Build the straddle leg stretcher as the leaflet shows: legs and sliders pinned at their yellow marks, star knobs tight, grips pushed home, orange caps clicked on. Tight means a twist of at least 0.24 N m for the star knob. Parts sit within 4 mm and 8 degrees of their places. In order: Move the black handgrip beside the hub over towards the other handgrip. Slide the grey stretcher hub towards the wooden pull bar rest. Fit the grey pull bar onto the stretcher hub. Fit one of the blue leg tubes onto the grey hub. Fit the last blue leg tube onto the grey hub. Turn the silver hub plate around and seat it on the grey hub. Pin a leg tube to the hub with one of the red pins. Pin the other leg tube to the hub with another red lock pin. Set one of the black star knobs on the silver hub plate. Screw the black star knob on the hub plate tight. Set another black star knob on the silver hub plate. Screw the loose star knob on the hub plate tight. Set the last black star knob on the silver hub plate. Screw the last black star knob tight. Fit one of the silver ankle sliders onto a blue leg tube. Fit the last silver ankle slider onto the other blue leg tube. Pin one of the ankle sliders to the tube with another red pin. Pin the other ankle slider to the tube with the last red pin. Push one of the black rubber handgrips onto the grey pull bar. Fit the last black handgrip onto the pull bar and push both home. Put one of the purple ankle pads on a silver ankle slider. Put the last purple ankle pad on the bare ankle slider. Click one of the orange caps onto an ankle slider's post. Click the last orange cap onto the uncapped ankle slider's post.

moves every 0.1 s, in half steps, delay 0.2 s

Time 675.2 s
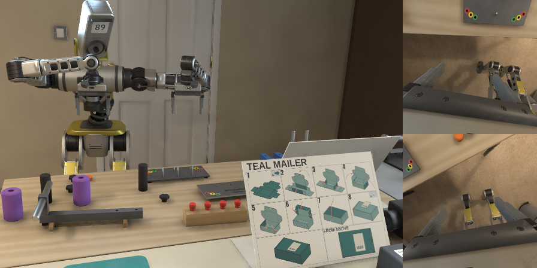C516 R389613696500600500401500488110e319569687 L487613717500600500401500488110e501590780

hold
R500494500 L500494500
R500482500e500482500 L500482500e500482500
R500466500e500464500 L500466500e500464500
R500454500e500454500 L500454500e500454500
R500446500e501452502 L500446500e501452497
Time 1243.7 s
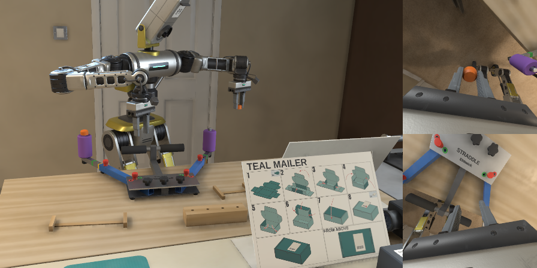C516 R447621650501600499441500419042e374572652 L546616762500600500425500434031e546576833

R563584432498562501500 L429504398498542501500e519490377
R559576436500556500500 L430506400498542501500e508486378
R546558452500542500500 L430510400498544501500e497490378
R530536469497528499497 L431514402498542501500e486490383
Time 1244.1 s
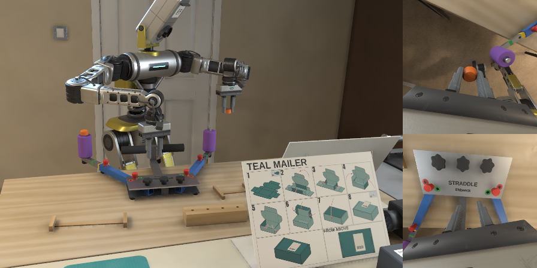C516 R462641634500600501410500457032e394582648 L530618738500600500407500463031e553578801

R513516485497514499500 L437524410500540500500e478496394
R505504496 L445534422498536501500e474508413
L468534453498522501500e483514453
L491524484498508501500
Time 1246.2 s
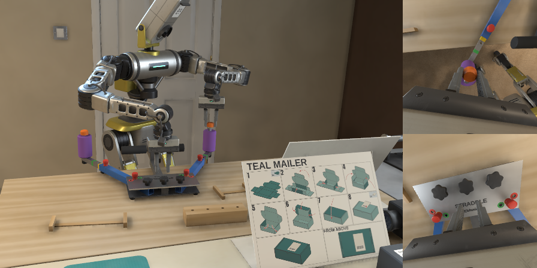C516 R468648629500600500403500474029e399584648 L513626715500600500400500500031e548579777

R500530500 L500506539
R500530500 L501510535500500500500
R500522500 L499514522
R500514500 L500516509
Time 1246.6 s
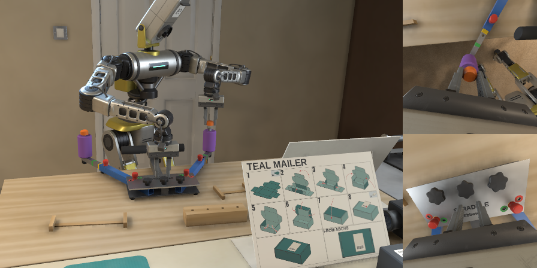C516 R468654628500600500403500475029e400587649 L513627722500600500400500500031e550580784

R498514501 L500516500500500500500
L501516497
L501514497
L501514497
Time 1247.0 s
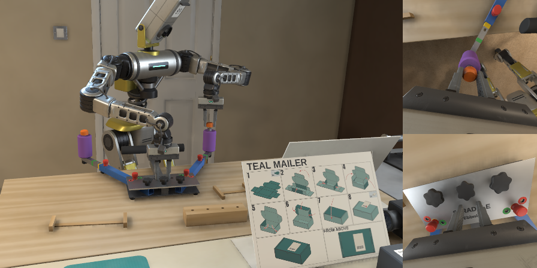C516 R468655628500600500403500475029e400587649 L513630725500600499400500500031e550582786

L501514497
L500518500
L500516500
L500520500
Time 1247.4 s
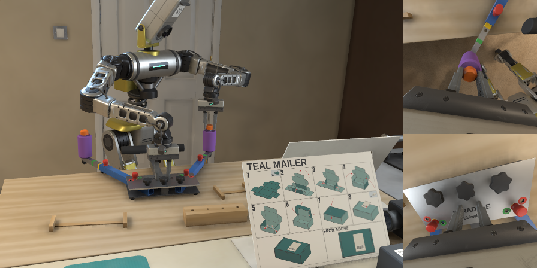C516 R468655628500600500403500475029e400587649 L513633724500600499400500500031e550583786

hold
hold
hold
hold
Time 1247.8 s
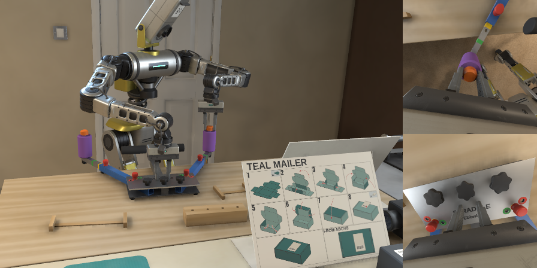C516 R468655628500600500403500475029e400587649 L513633724501600499400501500031e550583786

hold
L500510500
L500504500
L501496502
L501490502
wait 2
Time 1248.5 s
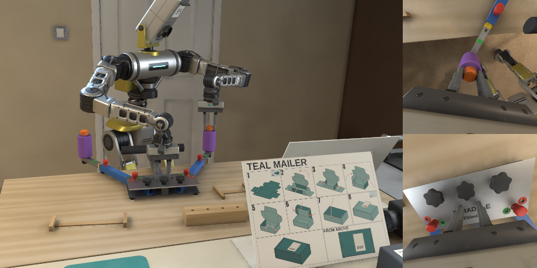C516 R468655628500600500403500475029e400587649 L513633724500600499400500500031e550583786

R498514501500500500500 L500494500
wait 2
L502496499
L502498499500500500515
hold
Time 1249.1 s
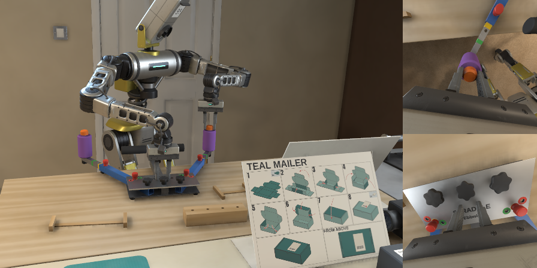C516 R468655628500600500403500475029e400587649 L513632724500600499400500500031e550583786

L500500500
hold
L501498497
R500508500 L501484497
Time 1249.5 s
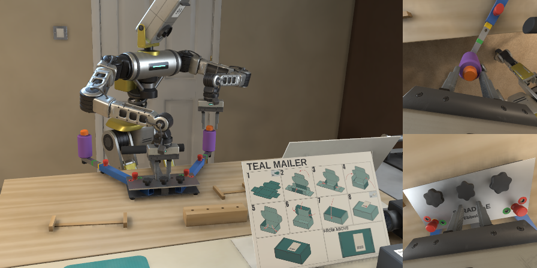C516 R468655628500600500403500475029e400587649 L513632725500600499400500500046e550583786

R498498501 L499468498
R498478501 L500460500
R500456500 L500462500
R502446499 L500476500
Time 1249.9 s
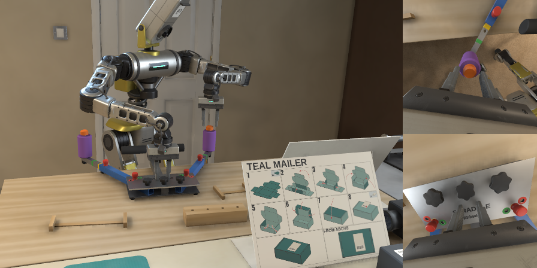C516 R468654628500600500403500475029e400586648 L513627724500600499400500500046e551580785

R500450500e498478495
R500464500e494478496
R500478500
R500490500
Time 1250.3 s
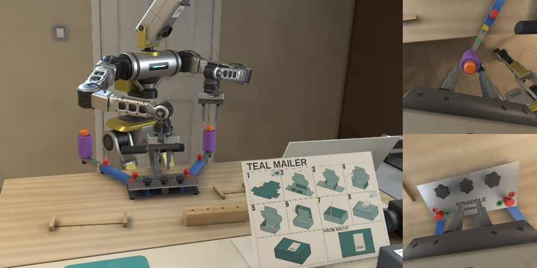C516 R468643628500600500403500475029e398582647 L513624724500600499400500500046e551579785

hold
hold
R491490509500492500500 L505488506500496500500
R479478521500480500500 L512474517500490500500
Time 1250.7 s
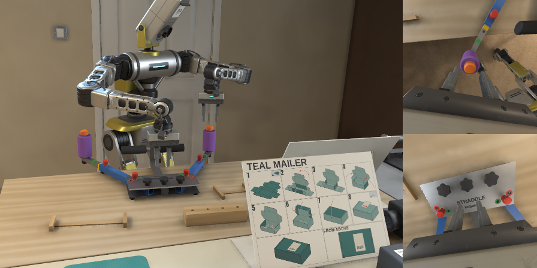C516 R468642628500600500403500475029e398581647 L513624724500600499400500500046e551579785

R459458541500464500500 L533464542500482500500
R445442558500450500500 L556466569500474500500e515478590
R435432569500440500500 L570474587500468500500e510476614
R432430573500436500500 L574486594501466502500
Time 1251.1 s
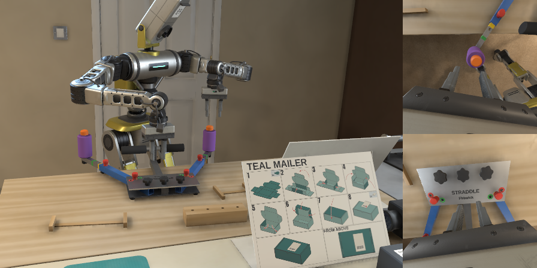C516 R461636634500600500410500456029e392579648 L518618731500600499400500490046e552577790

R431434571501438502500 L574494596503466501500
R438436566501444502500 L576498595502468499500
R453452550503458501500 L573500592502468499500
R470472531503472501500 L567502584502470499500
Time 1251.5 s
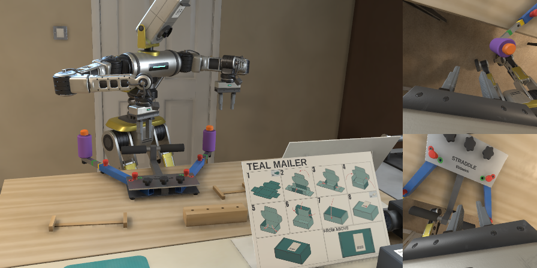C516 R445619651501600499442499418029e373572652 L536615754500600499407500463046e550573823

R486488513 L550504561502478499500
R495496504501496502500 L533504538500486500500
L515502518
hold
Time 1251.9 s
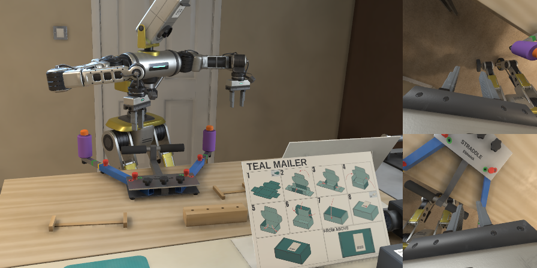C516 R441615655500600500453500412029e370570654 L546615767500600500414500448046e545571837

L500500500
hold
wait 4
L501500497
hold
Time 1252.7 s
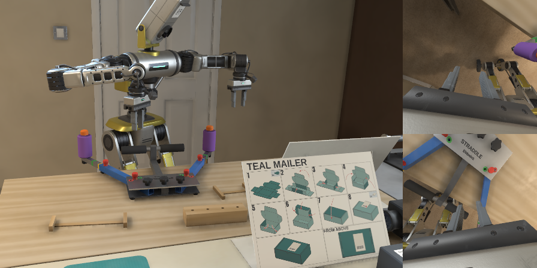C516 R441615655500600500453500412029e370570654 L547615768500600500415500447046e543571840

L500500500
hold
hold
hold
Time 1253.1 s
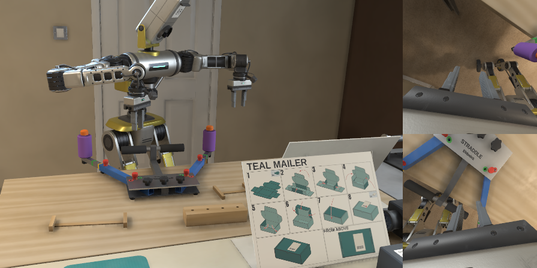C516 R441615655500600500453500412029e370570654 L547615768500600500415500447046e543571840

hold
hold
hold
hold
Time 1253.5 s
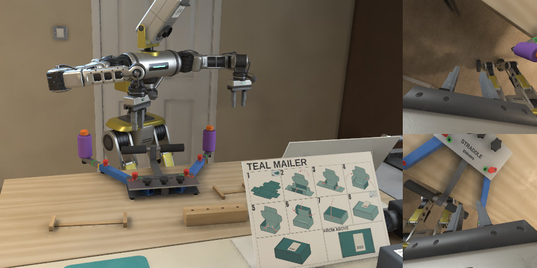C516 R441615655500600500453500412029e370570654 L547615768500600500415500447046e543571840

hold
hold
hold
hold
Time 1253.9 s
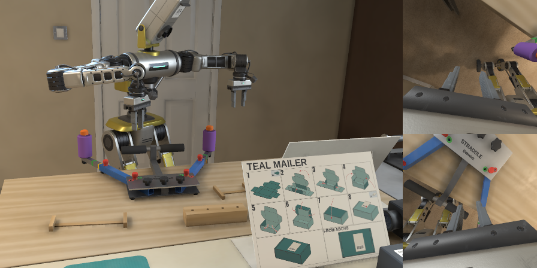C516 R441615655500600500453500412029e370570654 L547615768500600500415500447046e543571840

done
